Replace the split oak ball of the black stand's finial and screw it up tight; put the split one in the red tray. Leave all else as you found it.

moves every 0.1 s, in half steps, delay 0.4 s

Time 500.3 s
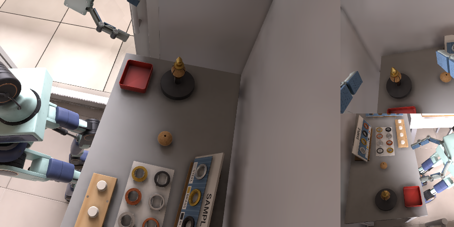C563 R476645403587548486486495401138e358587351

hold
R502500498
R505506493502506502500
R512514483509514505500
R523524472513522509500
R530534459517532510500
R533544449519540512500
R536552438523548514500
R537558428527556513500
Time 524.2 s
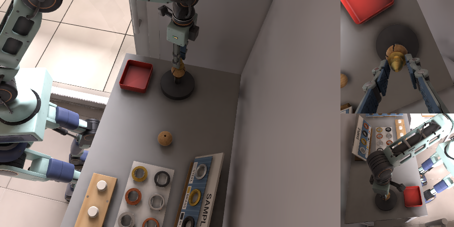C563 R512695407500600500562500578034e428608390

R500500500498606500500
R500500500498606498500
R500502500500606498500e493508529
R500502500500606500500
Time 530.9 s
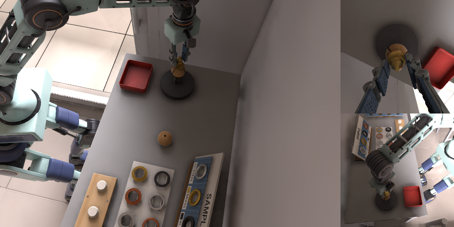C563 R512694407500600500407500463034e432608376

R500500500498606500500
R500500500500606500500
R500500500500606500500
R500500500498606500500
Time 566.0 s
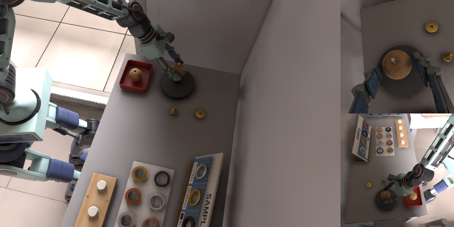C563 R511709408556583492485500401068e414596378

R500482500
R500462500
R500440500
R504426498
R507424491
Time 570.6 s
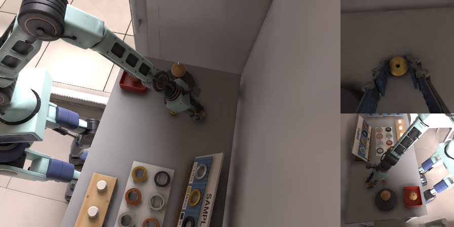C563 R533731374559581504507500400036e434609367

R477410528500508500500
R469410535500508500500
R468406541500508500500
R466406541500510502500
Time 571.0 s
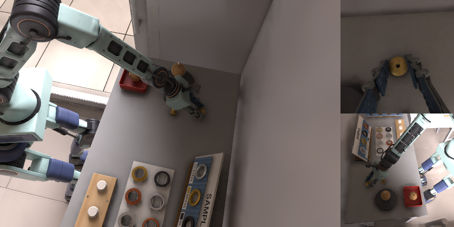C563 R532725374559581503506500400036e430606364

R460412546500510502500
R455426554500510500500
R446448567500510500500
R437472576500510500500
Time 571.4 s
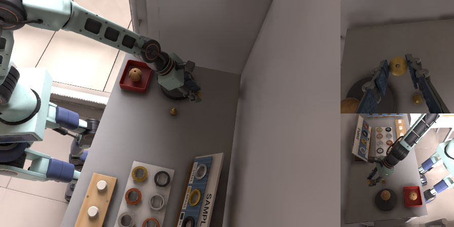C563 R525702382559581499499500400036e413594364

R439490572500508500500
R444496566500508500500
R460500548
R475502531500502502500
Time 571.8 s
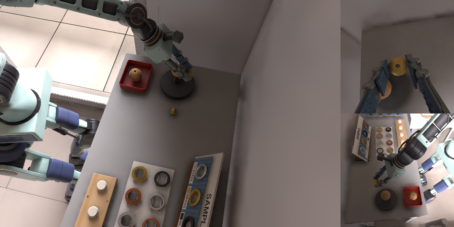C563 R514688395559581495491500400036e401589369

R489502513500502502500
hold
hold
hold
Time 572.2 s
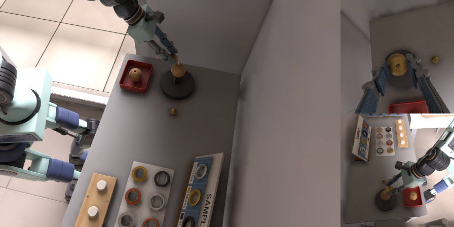C563 R503687408559580491486500401036e397588373

R510500497
R520502496
R534504495
R542506494
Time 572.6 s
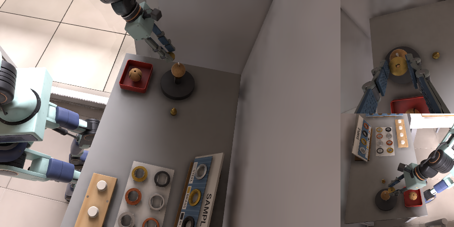C563 R502687409558581491485500401036e397588373

R531514493
R516522496
R504518500
R502514500
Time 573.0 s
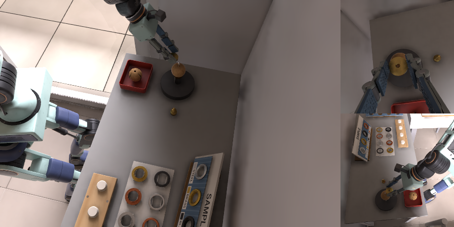C563 R506688408558581491485500401036e400589373

R500512500
R498510500
R498506500
hold
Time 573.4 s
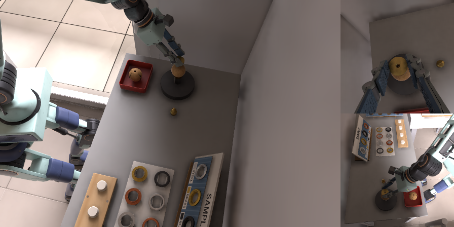C563 R511691408558581491485500401036e405591374

hold
hold
R500508500
R500518500
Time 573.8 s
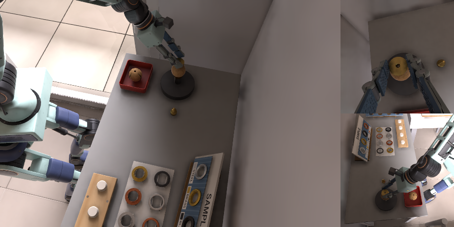C563 R511694407558581491485500401036e406592374

R500520500
R500516500
hold
hold
hold
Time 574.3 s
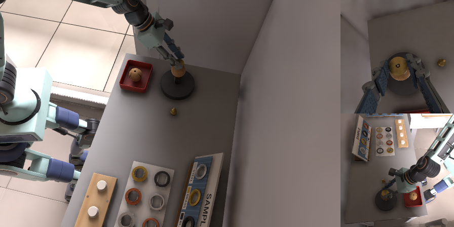C563 R511696408558581491485500401036e408592375

R500500500500500500519
hold
hold
hold
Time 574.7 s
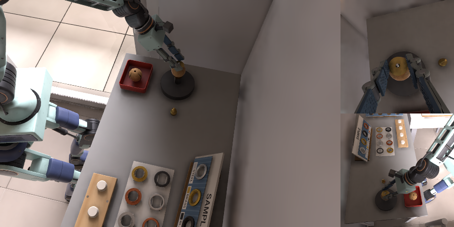C563 R511698408558581491485500401036e408593375

R500498500
R500488500
R500474500
R499458494502502502500
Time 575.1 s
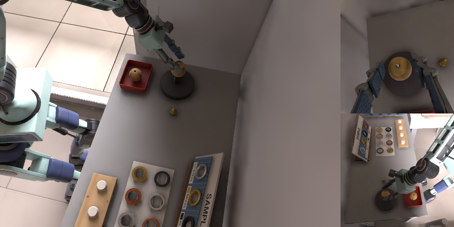C563 R511698408558581491485500401055e408593375

R500450484503506506500
R498468462505512512500
R499490444510520517500
R498504434512524521500
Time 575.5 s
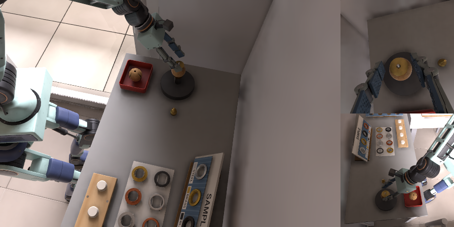C563 R511695408558581491485500401055e407592374

R496512436512526525500
R497524442512528525500
R497538446512528525500
R496548454512528523500
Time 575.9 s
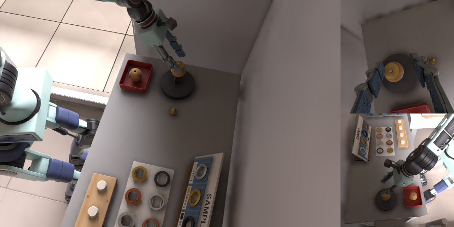C563 R511688400550586490476503403055e405591370

R496556462512528523500
R497564468512526523500
R499568470512526523500
R498564474510526521500
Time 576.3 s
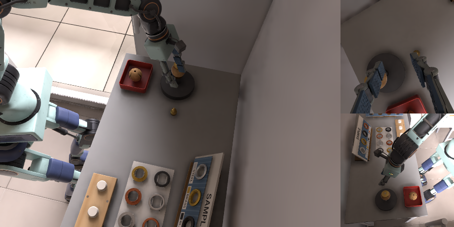C563 R510693387531595490456505410055e412594366

R498558476510522519500
R498540482507514513500
R497524488505510508500
R498510496502506504500e508506503
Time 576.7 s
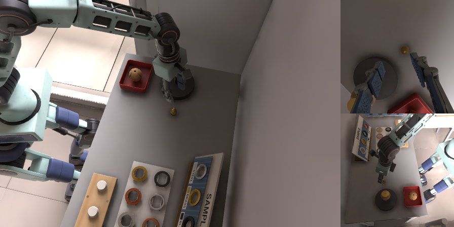C563 R509707379512599495438504422055e424601361

hold
hold
hold
R500508500500498500488
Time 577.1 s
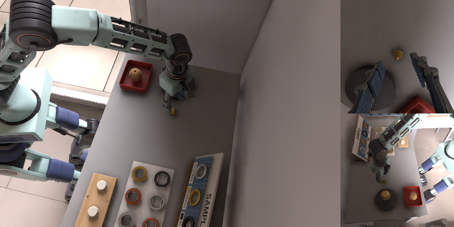C563 R509716375501600500428500431055e432607358

R500518500
R500536500
R498550502
R498554502
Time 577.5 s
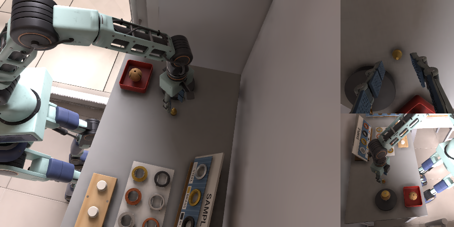C563 R509717375500600500427500431055e432607359

R498550502
R500536500
R500522500
R500508500
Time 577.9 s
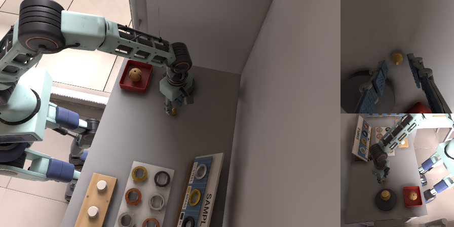C563 R509725375500600500428500431043e435610358

hold
hold
R500500500498500500460
R500500500500500500460
